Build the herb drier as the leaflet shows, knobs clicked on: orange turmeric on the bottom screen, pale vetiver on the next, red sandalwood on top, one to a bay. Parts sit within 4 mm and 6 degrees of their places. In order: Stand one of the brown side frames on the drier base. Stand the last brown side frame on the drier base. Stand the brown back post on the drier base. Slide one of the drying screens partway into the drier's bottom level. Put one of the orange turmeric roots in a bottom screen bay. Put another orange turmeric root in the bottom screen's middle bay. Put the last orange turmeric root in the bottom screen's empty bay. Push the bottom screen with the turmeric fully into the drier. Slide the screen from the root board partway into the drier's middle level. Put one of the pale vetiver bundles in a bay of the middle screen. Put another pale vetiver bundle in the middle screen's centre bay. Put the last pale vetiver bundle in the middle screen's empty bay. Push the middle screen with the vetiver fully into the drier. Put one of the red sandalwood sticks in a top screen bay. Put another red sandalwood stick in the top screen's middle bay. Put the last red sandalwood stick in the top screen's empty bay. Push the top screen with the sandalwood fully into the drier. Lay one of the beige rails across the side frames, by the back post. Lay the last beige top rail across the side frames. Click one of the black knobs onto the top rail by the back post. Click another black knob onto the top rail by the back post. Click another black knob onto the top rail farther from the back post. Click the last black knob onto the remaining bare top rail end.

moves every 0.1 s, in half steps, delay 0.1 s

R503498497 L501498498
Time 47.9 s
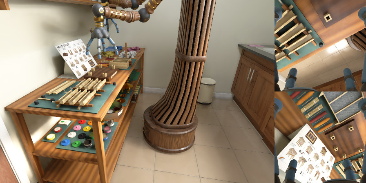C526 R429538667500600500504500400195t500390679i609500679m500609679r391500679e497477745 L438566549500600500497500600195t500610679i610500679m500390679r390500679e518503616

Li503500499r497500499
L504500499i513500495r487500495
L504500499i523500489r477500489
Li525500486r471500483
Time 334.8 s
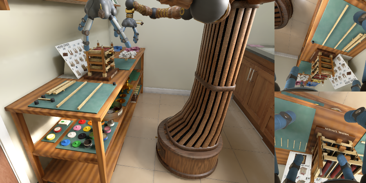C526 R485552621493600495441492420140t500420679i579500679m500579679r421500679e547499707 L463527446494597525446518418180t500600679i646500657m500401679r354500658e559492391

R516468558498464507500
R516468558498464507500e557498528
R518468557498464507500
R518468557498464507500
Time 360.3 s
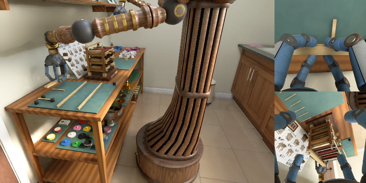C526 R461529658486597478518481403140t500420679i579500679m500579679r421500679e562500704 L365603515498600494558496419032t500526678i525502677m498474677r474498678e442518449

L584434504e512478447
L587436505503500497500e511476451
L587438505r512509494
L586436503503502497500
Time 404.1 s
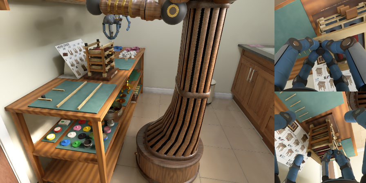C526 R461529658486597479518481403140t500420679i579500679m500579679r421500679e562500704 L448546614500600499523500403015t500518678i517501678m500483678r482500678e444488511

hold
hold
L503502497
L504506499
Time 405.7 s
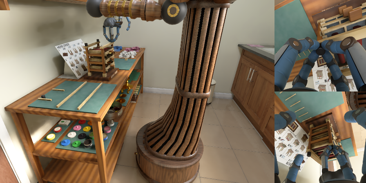C526 R461529658486597479518481403140t500420679i579500679m500579679r421500679e562500704 L448552614499600500523500403014t500517678i516500678m500484677r482500678e444491510

L501524498
L503528495t500485491i477500485m500524485r524500485
L503532495
L501498498
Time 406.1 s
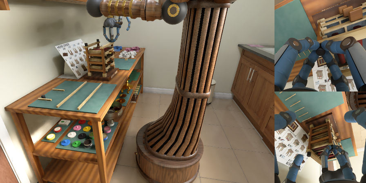C526 R461529658486597479518481403140t500420679i579500679m500579679r421500679e562500704 L448552614499600500523500403014t500517677i516500677m500484677r483500677e444491510

hold
hold
hold
hold
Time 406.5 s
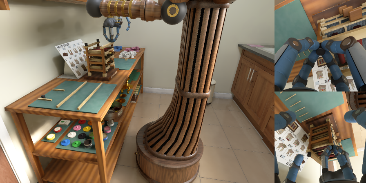C526 R460529658486597478518481403140t500420679i579500679m500579679r421500679e562500704 L448552615500600500523500403014t500517677i516500677m500484677r482500677e444491511

hold
L503500497
L503498497
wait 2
Lt500492495i488500493m500512493r513500493
Lt500501500i499500500m500501500r501500500
Li501500500m500499500r499500500
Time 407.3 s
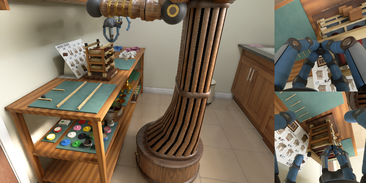C526 R461529658486597479518481403140t500420679i579500679m500579679r421500679e562500704 L448552614500600500523500403016t500518677i517500678m499483678r482500678e444491510

Lt500501500i501500500m500499500r499500500
Lt500502499i502500499m500498499r499500499
Li502500499m500498499r498500499
Lt500502499i503500499
Lt500501500i502500500
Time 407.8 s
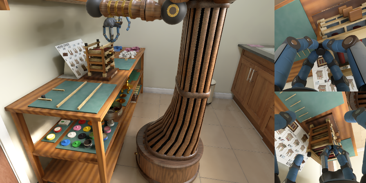C526 R461529658486597479518481403140t500420679i579500679m500579679r421500679e562500704 L448552614500600500523500403021t500521677i519500677m499480677r479500678e444491510

Lm500499500
Lt500501501i502500501m500497501r499500501
Lt500502501i503500501r498500501
Lt500502501i503500501m501497501
L501490498t500502501i502500501
L503474497r499500501
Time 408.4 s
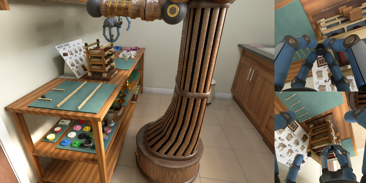C526 R461529658486597479518481403140t500420679i579500679m500579679r421500679e562500704 L448552614500600500523500403026t500523678i523500678m499477678r477500678e444491510

L501462481i501500501m500499501
L493458454e490476463
L486466427
L482484405
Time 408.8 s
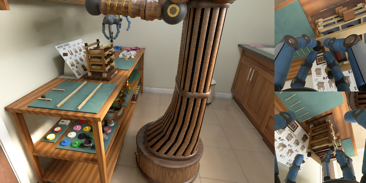C526 R461529658486597478518481403140t500420679i579500679m500579679r421500679e562500704 L447545610499600500523500403029t500524678i524500679m500475679r476500679e443487506

L481496393e479504410
L480498391e483504403
L481498393e489506408
L483500393e494508404
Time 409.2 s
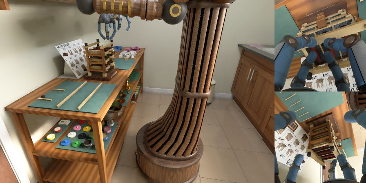C526 R460529657486597478518481403140t500420679i579500679m500579679r421500679e562500704 L443543589499600501523501403029t500524678i525500679m500475679r476500679e438487485

L481500393e499508405
L479500394e503512406
L476502392e508510409
L471510394498498499500e512514409
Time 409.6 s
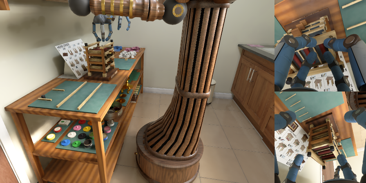C526 R461529658486597478518481403140t500420679i579500679m500579679r421500679e562500704 L438543566499600501523501403029t500524678i525500679m500475679r476500679e438489462

L462516401498496499500e516516415
L456524408499494498500e518522422
L447532415500492500500e519524433
L441540421498492501500e517524443
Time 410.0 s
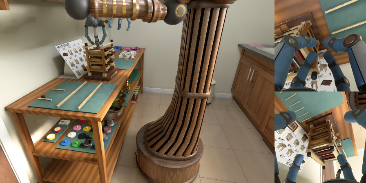C526 R461529658486597478518481403140t500420679i579500679m500579679r421500679e562501704 L430547544500600500526500403029t500524678i525500679m500475679r476500679e442493441

L438546426498492501500e518528452
L437546430500490500500e517528458
L437544430500490500500e517526462
L437546428501490502500e517524464
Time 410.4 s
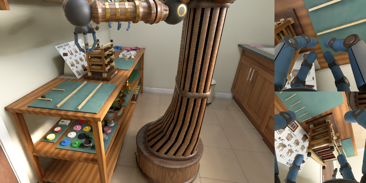C526 R461529658486597478518481403140t500420679i579500679m500579679r421500679e562500704 L416557528501600500532500405029t500524678i525500679m500475679r476500679e446499429

L435546429499490502500e516526469
L435542431499490502500e514522475
L437546430501490502500e513520478
L437546430501490502500
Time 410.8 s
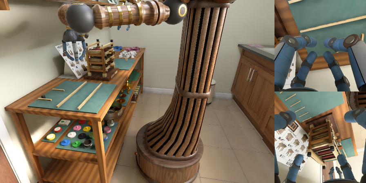C526 R461529658486597479518481403140t500420679i579500679m500579679r421500679e562501704 L401567513501600500539500408029t500524678i525500679m500475679r476500679e450504421

L437546428501490502500
L435544431501490502500
L435544429499490502500e505518496
L435546431499492502500e502514501
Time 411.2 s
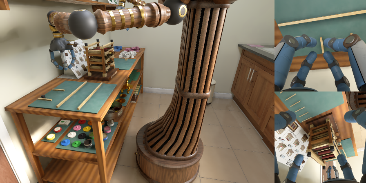C526 R461529658486597479518481403140t500420679i579500679m500579679r421500679e562501704 L386578497501600501546500411029t500524678i525500679m500475679r476500679e453509417

L438546432501492502500e500520506
L436546433501490502500e497520511
L441550437499490502500
L452556447499492502500
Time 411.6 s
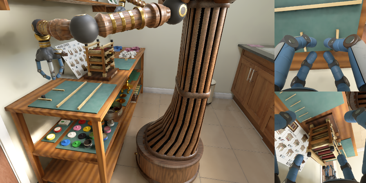C526 R461529658486597479518481403140t500420679i579500679m500579679r421500679e563501704 L371588482501600501552500414029t500524678i525500679m500475679r476500679e453513417

L467554463
L485542483
L497528497
hold
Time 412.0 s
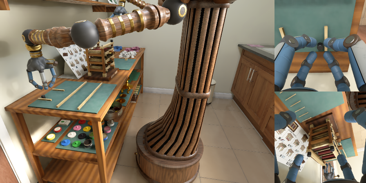C526 R461529658486597479518481403140t500420679i579500679m500579679r421500679e563501704 L363600474501600500555500416029t500524678i525500679m500475679r476500679e452518420

L502500499501498502500
hold
hold
L490504503
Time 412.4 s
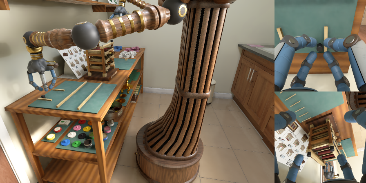C526 R461529658486597479518481403140t500420679i579500679m500579679r421500679e563501704 L363601474500600500555500417029t500524678i525500679m500475679r476500679e453519420

L478512504
L465524508e478500550
L459534509499502502500e473506561
L471540506
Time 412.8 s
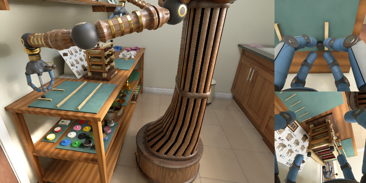C526 R461529658486597479518481403140t500420679i579500679m500579679r421500679e562501704 L358605475501600501555500417029t500524678i525500679m500475679r476500679e450520426

L488544501
L499536498
L503524497
L504512499
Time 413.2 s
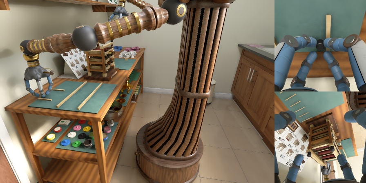C526 R461529658486597479518481403140t500420679i579500679m500579679r421500679e563501704 L354614476500600500555500416029t500524678i525500679m500475679r476500679e448525433

L502502499
hold
hold
Lt500498501i497500500m500503500r503499500
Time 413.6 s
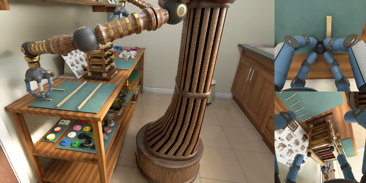C526 R461529658486597478518481403140t500420679i579500679m500579679r421500679e563501704 L354615476499600500555500416029t500524678i525500679m500475679r476501679e448525433

Lt500496501i495500500m500505500r505499500
Lt500496500i495500500m500506500
Lt500494500i495500500m500506500r505500500
Lt500494500i494500500m500506500r505500500
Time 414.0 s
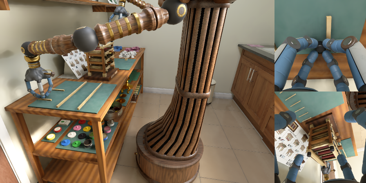C526 R461529658486597479518481403140t500420679i579500679m500579679r421500679e563501704 L354615476500600500555500416021t500521679i520500679m500480679r480500679e448525433

Lt500497500i499500500m500501500r503500500
Lt500498498i495500497m500506497r505500497
Lt500498497i495500496m500506496
hold
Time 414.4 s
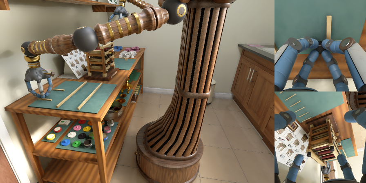C526 R461529658486597479518481403140t500420679i579500679m500579679r421500679e562501704 L354615476500600500555500416018t500519679i519500679m500481680r482500679e448525433

Lm500505497
Li496499498m500504498
L505500505
L508498512
L509498516
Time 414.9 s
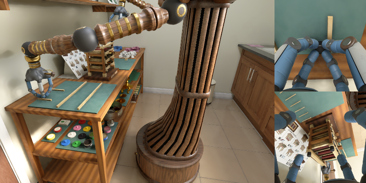C526 R461529658486597479518481403140t500420679i579500679m500579679r421500679e563501704 L354615477500600500555500416017t500519678i519500679m500482679r482500679e448525433

L509498516
L507498509
hold
hold
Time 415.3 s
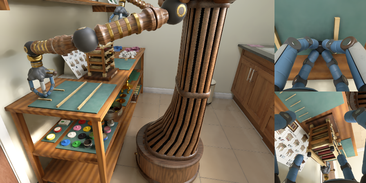C526 R461529658486597478518481403140t500420679i579500679m500579679r421500679e563501704 L356615480499600500555500416018t500519678i519500679m500482679r482500679e448525434

Lt500498499i497500498m500503498r503500498
Lt500499500i499500500m500501500r501500500
Lt500501500i501500500m500499500r499500500
Lt500502500i501500500m500499500r499500500
Lt500502500i502500500m500498500r498500500
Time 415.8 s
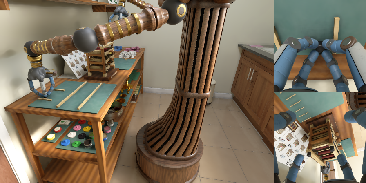C526 R461529658486597479518481403140t500420679i579500679m500579679r421500679e563501704 L356615480500600500555500416020t500520679i520500679m500481679r481500679e448525434

Lt500503500i503500500m500497500r497500500
Lt500503500i504500500m500496500r496500500
Lm500496500r496500500
hold
hold
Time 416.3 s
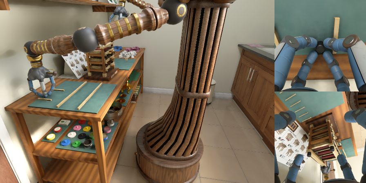C526 R461529658486597479518481403140t500420679i579500679m500579679r421500679e563501704 L356615480500600500555500416028t500524679i524500679m500476679r476500679e448525434

L503500497
L503506495
L505510495
hold
hold
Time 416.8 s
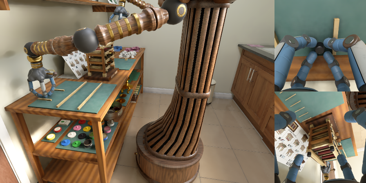C526 R461529658486597479518481403140t500420679i579500679m500579679r421500679e563501704 L356616480500600500555500416029t500524679i524500679m500476679r476500679e448526434

hold
Lt500495500i495500500m500506499r505500500
hold
L501500498t500495500i495500500r505500500
Lt500495500i494500500m500505500r506500500
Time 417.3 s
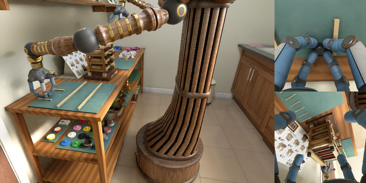C526 R461529658486597479518481403140t500420679i579500679m500579679r421500679e563501704 L356617480500600500555500416022t500520679i522500679m500479679r479500679e448526433

Lt500501500i494500500m500499500r506500500
Lt500497498i495500497m500504497r505500497
Lt500490494i486500491m500514492r514500491
Lt500483490i477500484m500524486r523500484
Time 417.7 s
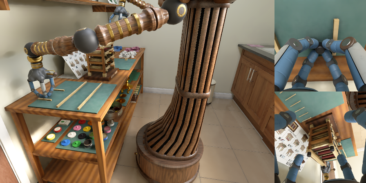C526 R461529658486597479518481403140t500420679i579500679m500579679r421500679e563501704 L356616479499600500555500416020t500520679i519500680m500480679r481500680e448526433

Lt500482489i474500483m500525484r526500483
Lt500483490m500525485
hold
Li476500485
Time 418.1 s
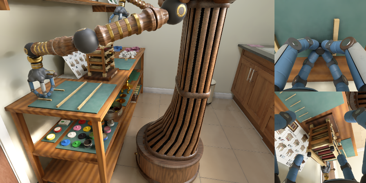C526 R461529658486597479518481403140t500420679i579500679m500579679r421500679e563501704 L356617480500600500555500416015t500517678i517500678m499482678r483501678e448526433

L503490497m501524485r525499484
L503474497e494484502
L507454504e495474495
L519434516e496468487
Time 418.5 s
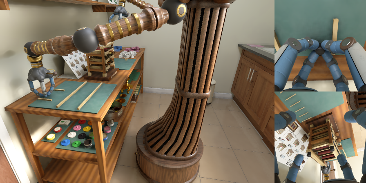C526 R461529658486597479518481403140t500420679i579500679m500579679r421500679e563501704 L356614479499600500555500416015t500517678i517500678m499482678r483500678e448525432

L535428530
L550430546
L562438558
L563440561e498478494
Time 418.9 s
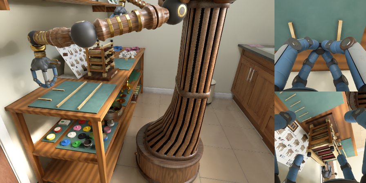C526 R461529658486597478518481403140t500420679i579500679m500579679r421500679e563501704 L363600486499600500555500416015t500517678i517500678m500482678r483500678e449518426

L563440561e494476502
L565440561e491476507
L565440561e492478508
L565440563e491480513
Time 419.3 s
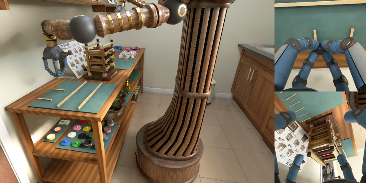C526 R461529658486597478518481403140t500420679i579500679m500579679r421500679e562501704 L378585502498600499555500416015t500517678i517500678m500482678r483500678e449511424

L565438563e488476518
L565438561e487478522
L563440563e487480527
L563440563e482474534
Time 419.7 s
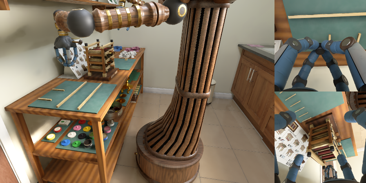C526 R461529658486597478518481403140t500420679i579500679m500579679r421500679e562501704 L390574514498600500555500416015t500517678i517500678m500482678r483500678e448507426

L565440561e484472531
L565438563501500498500t500484491i476502485m502524485r525498484e482474540
L563438563e484472540
Re494498500 L563438561501500498500e484470546
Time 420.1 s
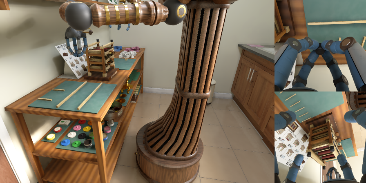C526 R461529658486597478518481403140t500420679i579500679m500579679r421500679e562501704 L404560528499600500555500416015t500517678i517500678m500482678r483500678e445501432

L565440561e482472548
L565442563e484472554
L570448564e486464554
L571458563e490442553
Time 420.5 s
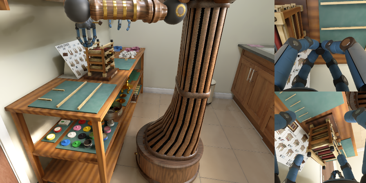C526 R461529658486597479518481403140t500420679i579500679m500579679r421500679e562501704 L420546544499600500555500417015t500517678i517500678m501482678r483500678e441492444

L571476561e492450552
L568498558e491484550
L553516548i476501485m500524485e491506544
L528522532
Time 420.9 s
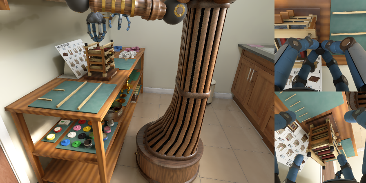C526 R461529658486597479518481403140t500420679i579500679m500579679r421500679e562501704 L433542556499600500555500417015t500517678i517500678m501482678r483500678e439485453

L511518518
L505508505
hold
hold
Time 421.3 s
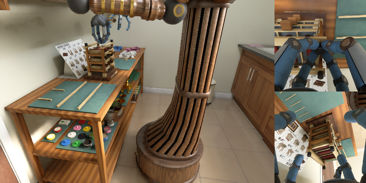C526 R460529658486597479518481403140t500420679i579500679m500579679r421500679e562500704 L437546561500600500555500416015t500517678i517500678m500482678r483500678e439486458

hold
L501502498
L501506498
L501508498
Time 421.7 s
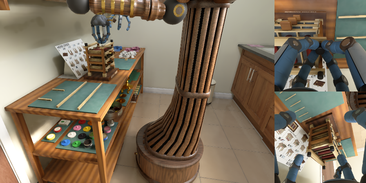C526 R461529658486597479518481403140t500420679i579500679m500579679r421500679e562500704 L437546561500600500555500416015t500517678i517500678m500482678r483500678e439487457

L501510498
L503510497
L503510497
L501510498
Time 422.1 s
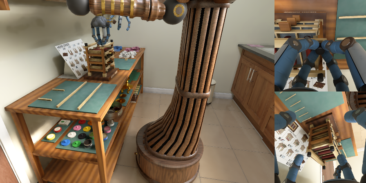C526 R461529658486597479518481403140t500420679i579500679m500579679r421500679e562501704 L437549561500600500555500416015t500517678i517500678m500482678r483500678e438488457

L501510498
L503508497i476500485m499524485r525499484
L503508497
L501508498
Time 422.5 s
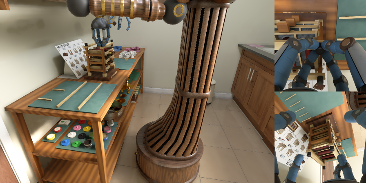C526 R461529658486597479518481403140t500420679i579500679m500579679r421500679e562501704 L437551561500600500555500416015t500517678i517500678m500482678r483500678e438490457

L501512498
L501516498
L501520498
L503522497
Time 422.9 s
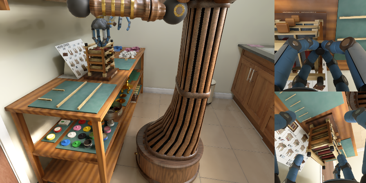C526 R461529658486597479518481403140t500420679i579500679m500579679r421500679e562500704 L437552561500600500555501416015t500517678i517500678m500482677r483500678e438490457

L503526497
L501530498
L501498498
Lm500524486r524500486
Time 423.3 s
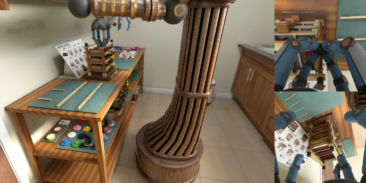C526 R461529658486597479518481403140t500420679i579500679m500579679r421500679e562501704 L437552561499600501555501416014t500516677i517500677m500483677r483500677e438491457

hold
hold
hold
hold
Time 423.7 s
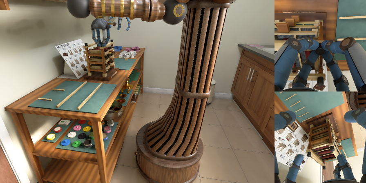C526 R461529658486597479518481403140t500420679i579500679m500579679r421500679e562501704 L437552561500600500555500416015t500517678i517500678m499483677r483501678e438491457

hold
L503500497
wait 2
Lt500491495i487500493m500513493r513499493
Lt500499500i499500500m500501500r501500500
Lt500501500i501500500m500499500r499500500
Lt500502500i501500500m500499500r499500500
Lt500502499i502500499m500499499r498500499
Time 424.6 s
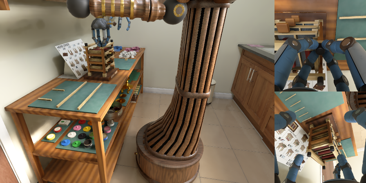C526 R461529658486597479518481403140t500420679i579500679m500579679r421500679e562500704 L437552561500600500555500416018t500519679i519499678m499481678r481501679e438491457

Lt500503499i502500499m500498499r498500499
Lt500509500i510500500m501490500r491500500
Lt500514501i515500501m501484501r484499501
Lt500514501i515501501
